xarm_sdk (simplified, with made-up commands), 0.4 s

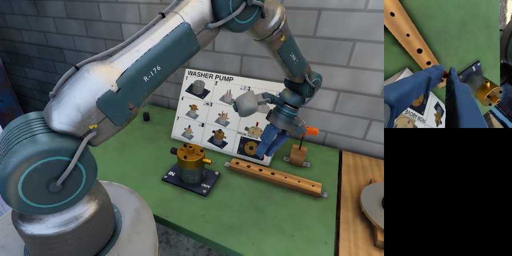R 529 -260 112, -28 30 -91, -62 67 41, 10. Base. Camera -146 -342 601, 77 37 -52, 43 -90 -2
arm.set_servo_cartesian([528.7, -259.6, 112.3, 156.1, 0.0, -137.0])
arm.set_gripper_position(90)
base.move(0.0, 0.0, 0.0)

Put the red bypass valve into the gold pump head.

arm.set_servo_cartesian([490.9, -165.5, 148.3, 154.3, 0.4, -136.9])
arm.set_gripper_position(68)
